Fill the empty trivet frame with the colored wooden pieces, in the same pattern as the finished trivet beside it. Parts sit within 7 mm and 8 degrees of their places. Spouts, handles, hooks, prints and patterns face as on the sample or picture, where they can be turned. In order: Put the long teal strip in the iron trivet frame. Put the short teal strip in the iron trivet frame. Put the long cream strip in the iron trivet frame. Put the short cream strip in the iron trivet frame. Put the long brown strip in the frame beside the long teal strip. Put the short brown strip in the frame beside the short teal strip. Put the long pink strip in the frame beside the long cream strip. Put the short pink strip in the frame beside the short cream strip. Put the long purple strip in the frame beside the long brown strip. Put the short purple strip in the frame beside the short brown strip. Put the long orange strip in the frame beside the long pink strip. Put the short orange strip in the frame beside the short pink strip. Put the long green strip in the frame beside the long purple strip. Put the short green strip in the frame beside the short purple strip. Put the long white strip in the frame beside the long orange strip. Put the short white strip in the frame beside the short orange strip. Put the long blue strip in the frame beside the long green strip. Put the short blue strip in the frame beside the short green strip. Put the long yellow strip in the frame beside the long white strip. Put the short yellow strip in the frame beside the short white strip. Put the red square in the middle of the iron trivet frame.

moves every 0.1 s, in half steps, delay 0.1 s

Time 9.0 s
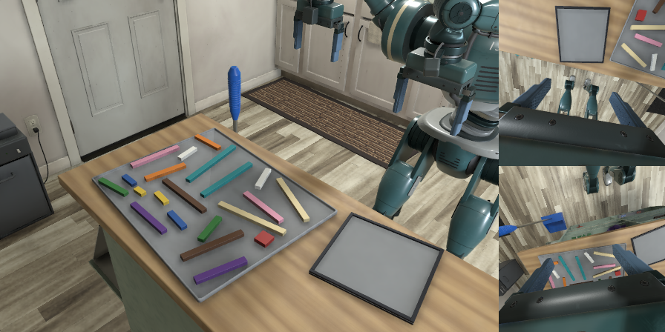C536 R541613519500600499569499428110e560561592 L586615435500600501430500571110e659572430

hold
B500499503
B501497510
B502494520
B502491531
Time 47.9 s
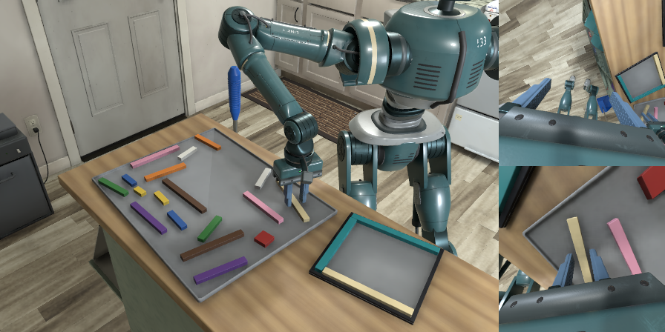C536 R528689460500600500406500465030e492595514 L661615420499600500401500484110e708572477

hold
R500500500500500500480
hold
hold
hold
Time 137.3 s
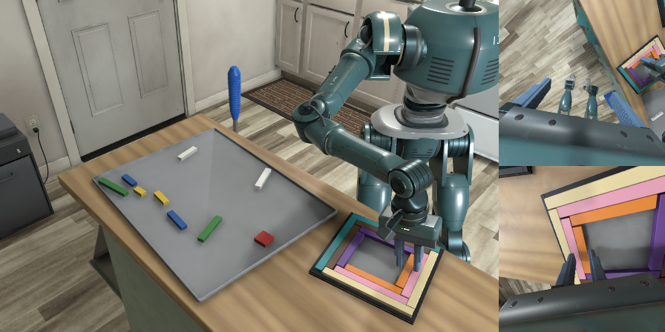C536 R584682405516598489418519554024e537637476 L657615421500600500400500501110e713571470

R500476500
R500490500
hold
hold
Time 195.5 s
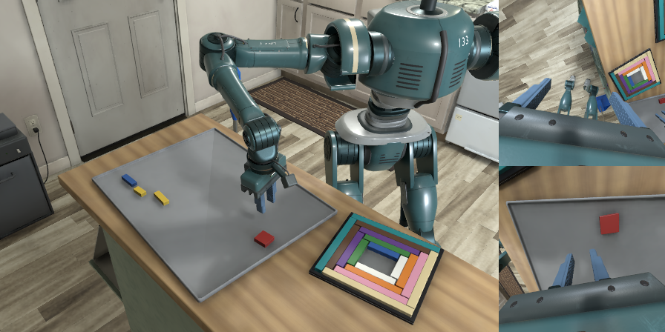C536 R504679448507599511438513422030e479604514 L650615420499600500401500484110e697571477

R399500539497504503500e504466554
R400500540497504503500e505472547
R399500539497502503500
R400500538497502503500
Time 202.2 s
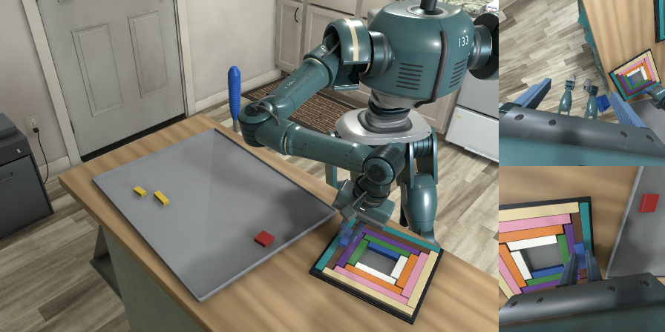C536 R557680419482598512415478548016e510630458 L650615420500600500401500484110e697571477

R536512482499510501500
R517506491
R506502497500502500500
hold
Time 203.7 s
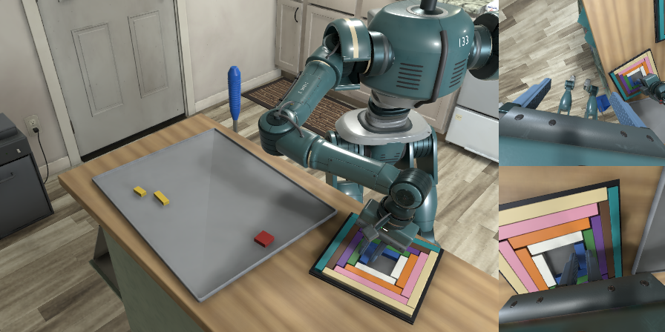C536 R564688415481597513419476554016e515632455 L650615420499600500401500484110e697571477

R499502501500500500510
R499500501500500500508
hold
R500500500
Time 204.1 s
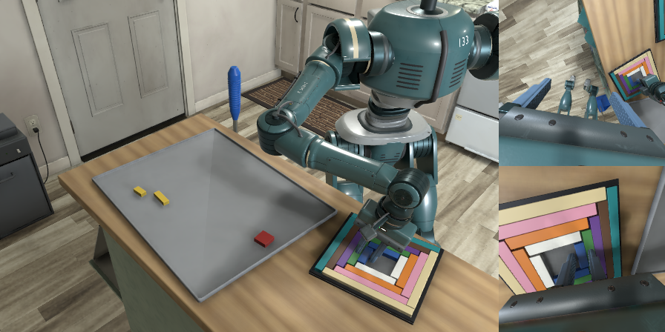C536 R564688415481597513419477554024e515632455 L650615420499600500401500484110e697571477

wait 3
R500488500
R496476502500500500506
R476468508500494500500
R452468518501486499500
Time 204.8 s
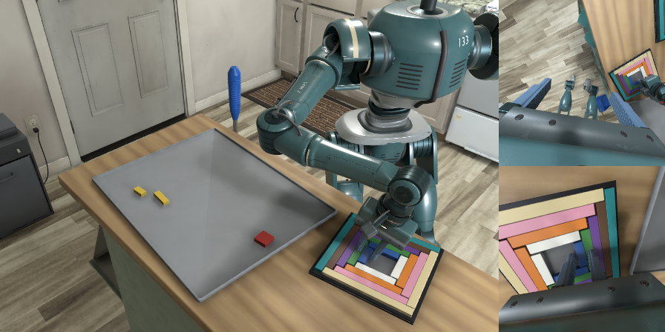C536 R563685416481597513419477553029e513630456 L650615420499600500401500484110e697571477

R428472528503478497500
R410478536504474496500
R402486539504470496500
R402496539503470494500
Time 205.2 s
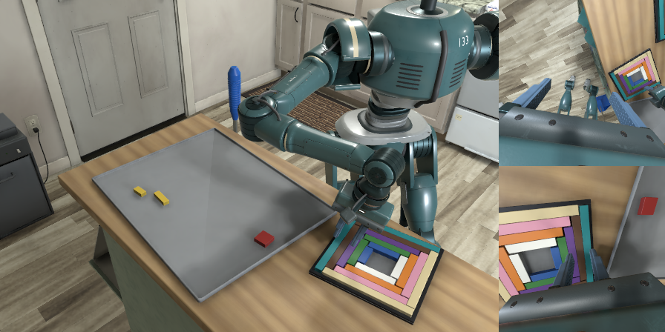C536 R547679422481598511411478539030e498626468 L650615420499600500401500484110e697571477

R405500539503470494500
R403500540501470496500
R402500539501472496500
R403500538503472494500
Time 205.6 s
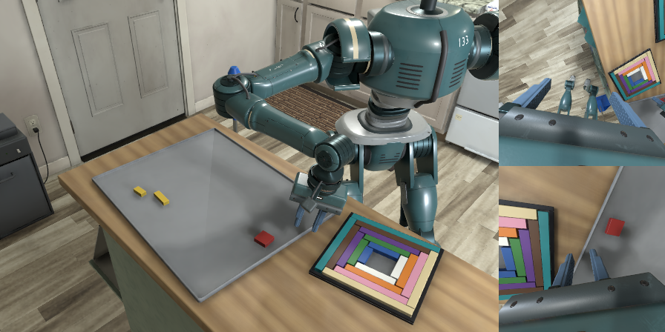C536 R526679431483598508403481518030e486620486 L650615420499600500401499484110e697571477

R403500538503470494500
R403500538501470496500
R402500539501470496500
R402500539503470494500
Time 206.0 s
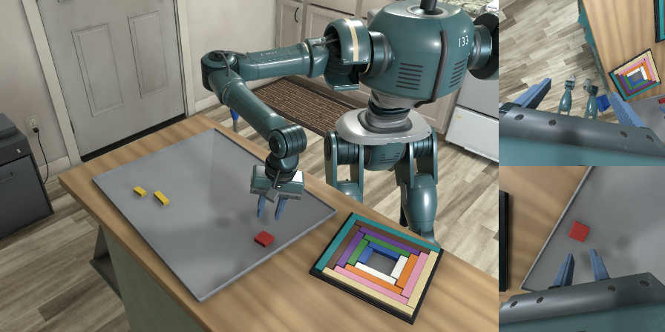C536 R505679439485599506401485496030e479613505 L650615420499600500401500484110e697571477

R403500538501470493500
R405500539501470493500e496476568
R403500538500470494500
R403500538500470494500
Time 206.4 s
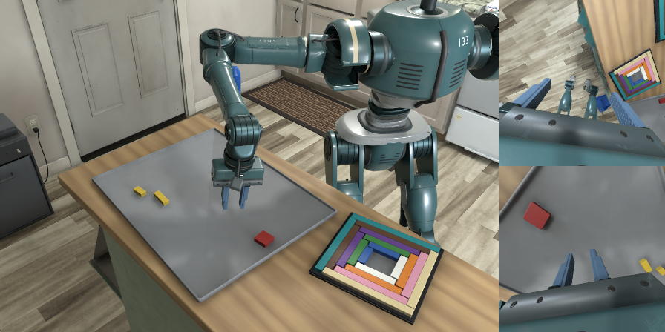C536 R484679448489599504404491475030e479607520 L650615420499600500401500484110e697571477

R403500538501470493500
R403500538500472492500
R403502538498472493500
R406504537498470493500e502502518
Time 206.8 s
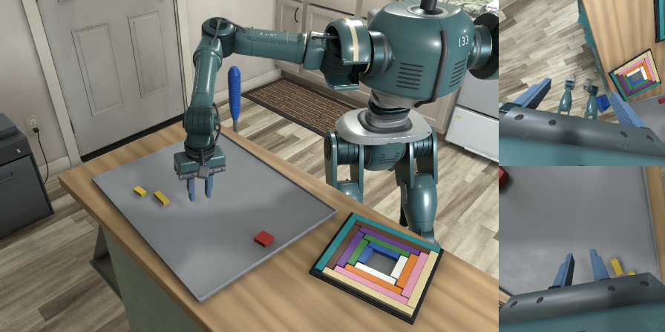C536 R463679456494600502411496455030e479604527 L650615420499600500401500484110e697571477

R412512535498472493500e500508508
R421520530500476494500e500510500
R443518523500482497500
R464512515500488497500
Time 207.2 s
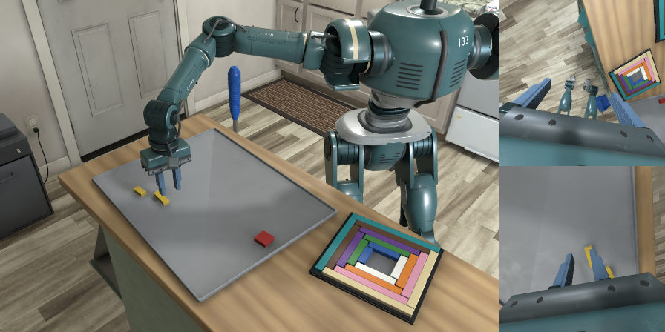C536 R445682464499600501421500439030e479606527 L650615420499600500401500484110e697571477

R483506506
hold
hold
hold
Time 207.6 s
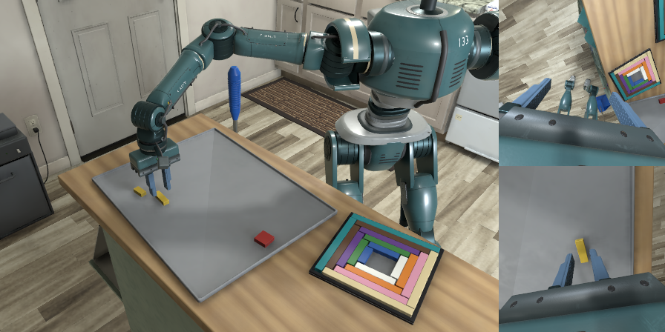C536 R442683465500600500423500437030e479606527 L650615420499600500401500484110e697571477

hold
hold
hold
R499512501
R497524503
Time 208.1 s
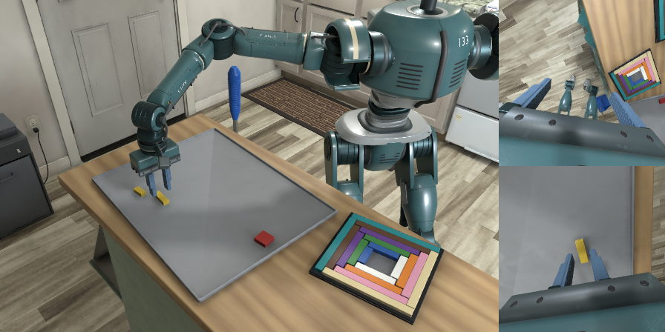C536 R442683465500600500423500437030e479606527 L650615420499600500401500484110e697571477

R497526503
R499522501
hold
R500504500
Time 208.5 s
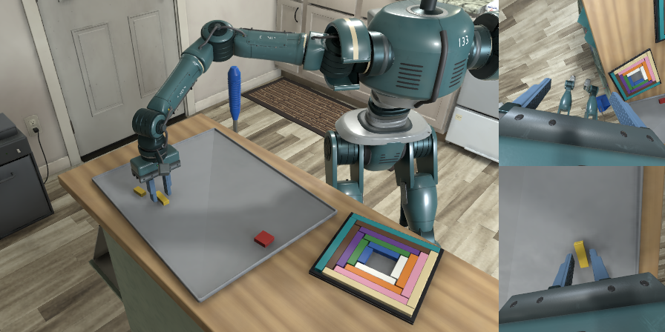C536 R442688465500600500423500436030e479607525 L650615420499600500401500484110e697571477

hold
R500500500500500500480
hold
hold
hold
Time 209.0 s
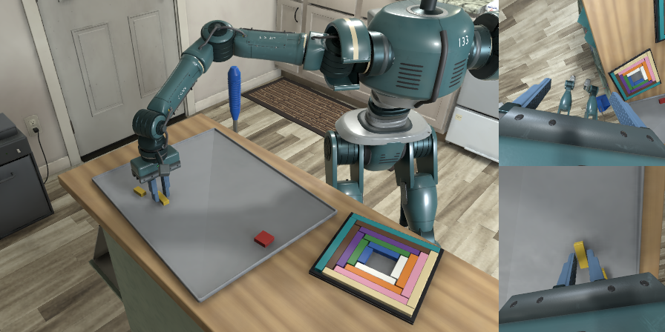C536 R442688465500600500423500436017e479607525 L650615420500600500401500484110e697571477

hold
R500500500500500500494
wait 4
R500484500
R504470498
R522464491499498501500
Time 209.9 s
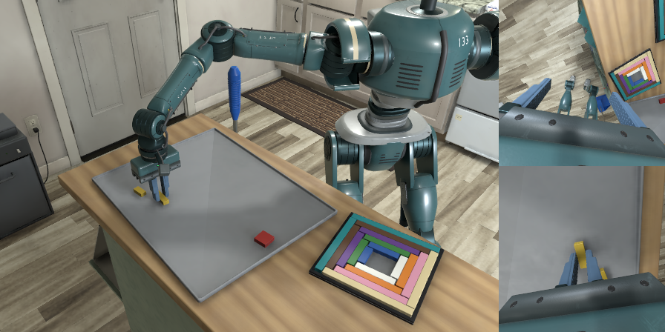C536 R442686465500600500423500437016e479606526 L650615420500600500401500484110e697571477

R549466481499496501500
R576472467499494501500
R594480460496494502500e500502506
R601490455496494502500
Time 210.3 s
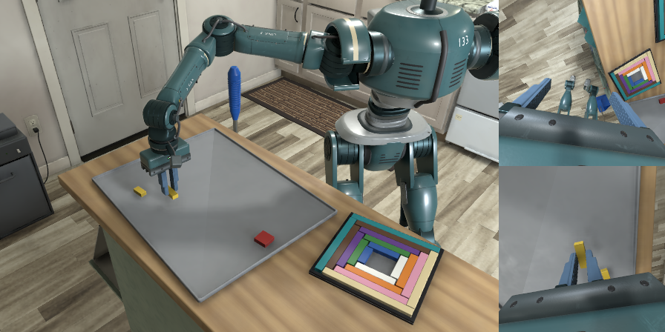C536 R454680460498600499425498434016e480604529 L650615420500600500401500484110e697571477

R602496454496494502500
R604500455496492502500
R602500454496492502500
R601500455497494503500
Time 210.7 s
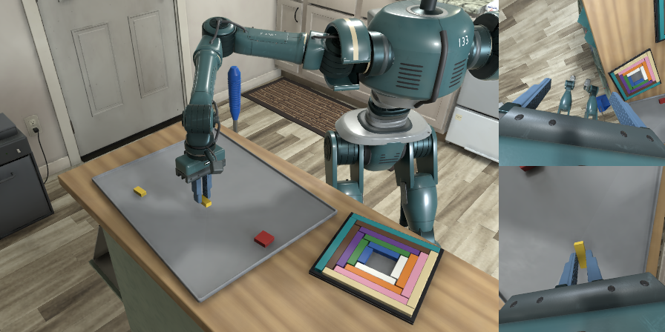C536 R473679451497600496428495431016e479605526 L650615420500600500401500484110e697571477

R601502455497494503500
R602502457496492502500
R602500457496492502500
R602500454497494503500
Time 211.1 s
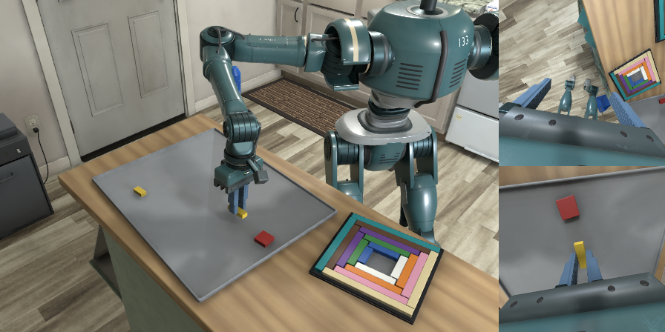C536 R495679441495600493432492427016e479608516 L650615420500600500401500484110e697571477

R602500454497494503500
R601500455496494502500
R601498455496492502500
R601500455497492503500e531530410
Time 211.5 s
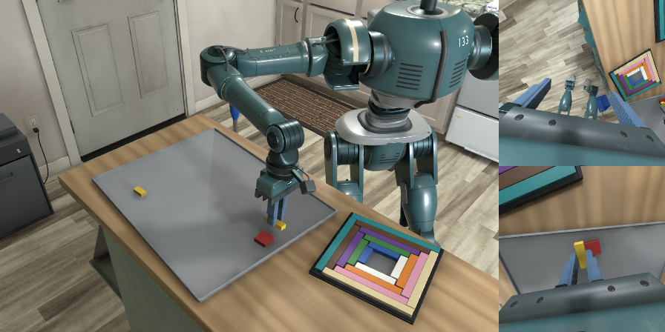C536 R517679431493599491435489425016e481615500 L650615419500600500401500484110e697571477

R601500455497494503500
R601500455496494502500
R601500455496494502500
R601500452496494504500
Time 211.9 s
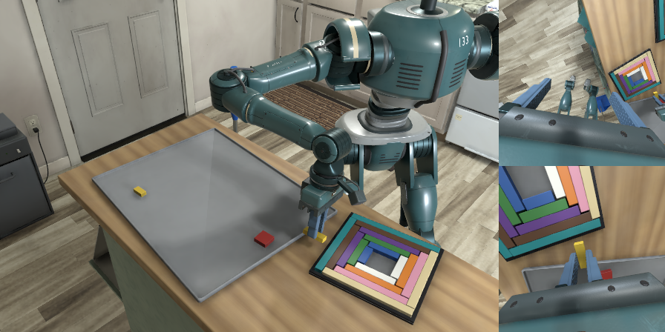C536 R541679420492599488440485421016e492623476 L650615420500600500401500484110e697571477

R601502455496492504500
R594510460
R581516464496494502500
R560516472e550506459
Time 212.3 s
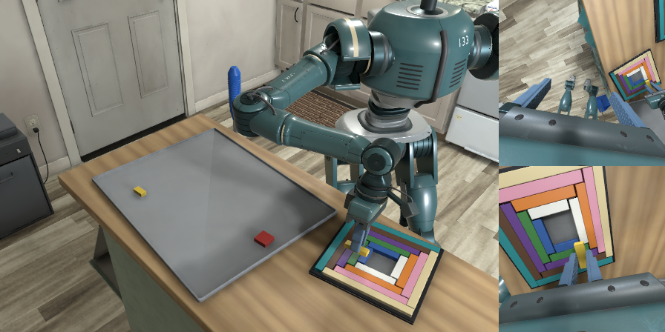C536 R562680411490598485444482419016e507628460 L650615420500600500401500484110e697571477

R539512482
R518506493
R504502498500498500500
hold
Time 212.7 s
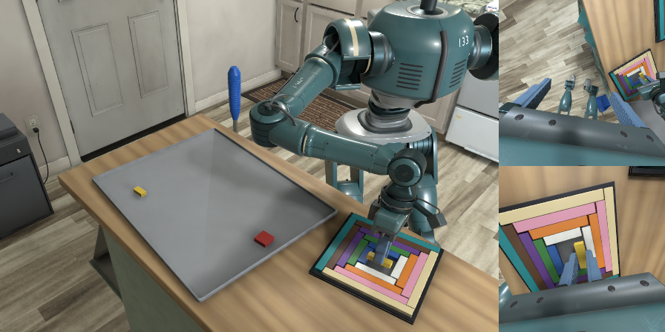C536 R569682408489598484445481419016e511628457 L650615420500600500401500484110e697571477

hold
hold
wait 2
R501510499
R503518497499500501500
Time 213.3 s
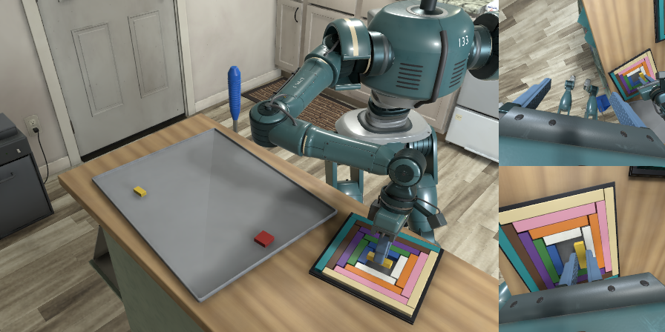C536 R569683407489598484446481418016e511628457 L650615420499600500401500484110e697571477

R503524497
R501522499
R498516496
R496508493
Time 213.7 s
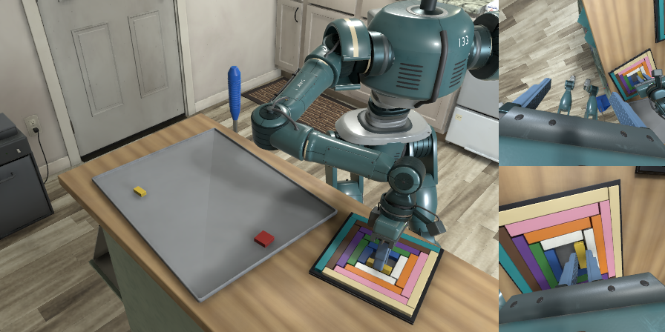C536 R569687407489598483446480418016e512630457 L650615420500600500401500484110e697571477

hold
R499502499500502500510
R499502499500502500508
R500500500
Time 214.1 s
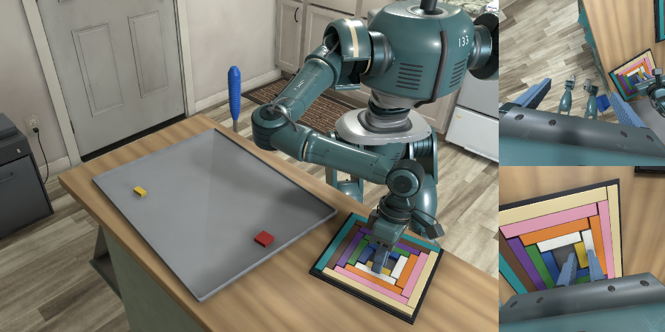C536 R569688406489598483445480419024e512630457 L650615420499600500401500484110e697571477

hold
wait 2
R500488500
R496476502500500500506
R478470509
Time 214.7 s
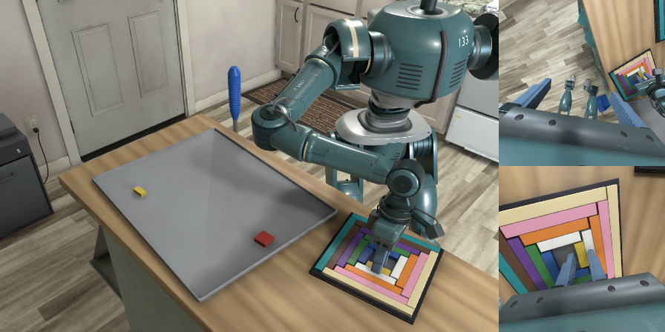C536 R569686406489598483445480419024e511629457 L650615420499600500401500484110e697571477

R455470521
R429472531501502499500
R412478540504502498500
R403488543504502498500
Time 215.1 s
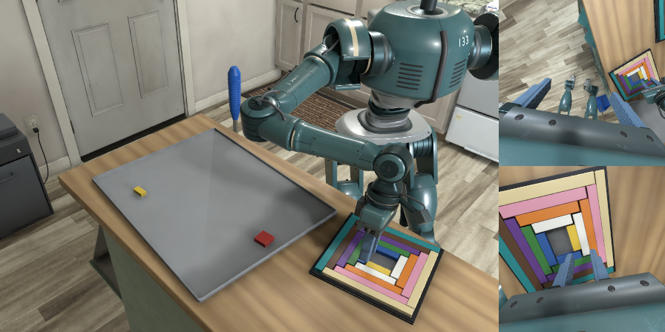C536 R557680411489598484445481419030e500625466 L650615420499600500401500484110e697571477

R403496543503502497500
R402500545503502497500
R402500545506502497500
R403500543504502498500
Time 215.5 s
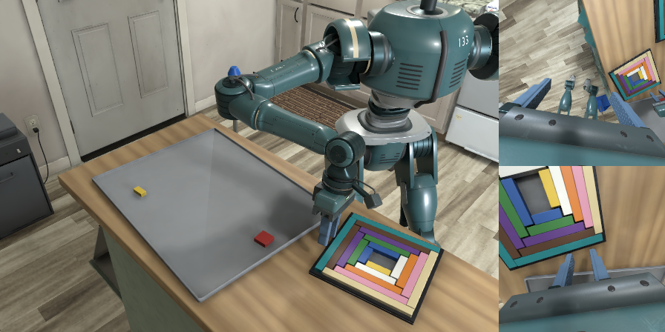C536 R536679421491599486443484419030e487621484 L650615420499600500401500484110e697571477

R403500543504504498500
R405500545
R403500543504502498500
R403500543504502498500
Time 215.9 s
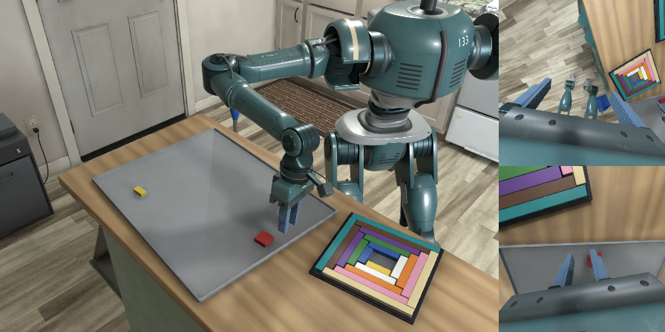C536 R516679431492599489441487420030e480614502 L650615420499600500401500484110e697571477

R403500543503502497500
R403500543503502497500
R403500543504504498500e497480561
R403500543504504498500
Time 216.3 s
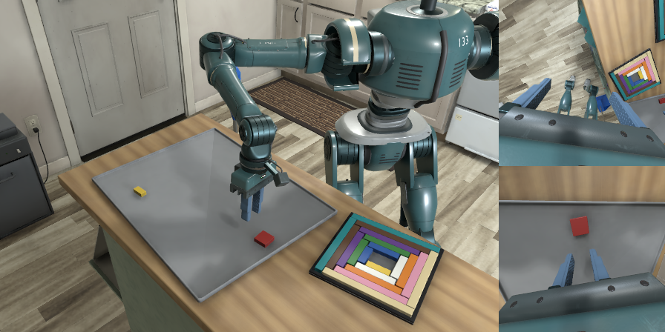C536 R495679440494599492440490421030e479608517 L650615420499600500401500484110e697571477

R402500542503502497500
R403502543504502498500
R403500543504502498500
R403500543504502498500
